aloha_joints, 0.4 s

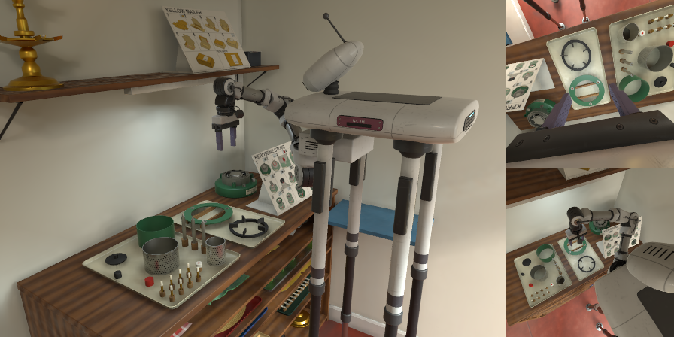R joints 45 120 -54 113 -47 106 -97, 531 142 1241, 0 0 -100, -3 100 0, 71. Torso joints 664. Base. Camera -401 1225 1613, 57 -76 -31, -80 -59 -2
[0.780, 2.089, -0.935, 1.976, -0.818, 1.857, -1.688, 0.64, 0.664, 0.000, 0.000, 0.000]

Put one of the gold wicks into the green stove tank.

[0.510, 2.018, -1.067, 2.049, -0.935, 1.761, -1.478, 0.18, 0.666, 0.000, 0.000, 0.000]
